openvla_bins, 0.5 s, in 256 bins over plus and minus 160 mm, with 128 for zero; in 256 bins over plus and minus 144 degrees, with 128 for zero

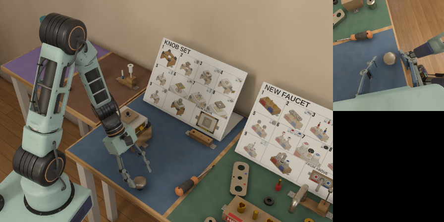R -98 227 1389, 39 85 35, -61 52 -59, 72. Base. Camera 1963, 1 -75 -66

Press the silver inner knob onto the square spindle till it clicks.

127 142 141 128 128 128 133 128 128 128
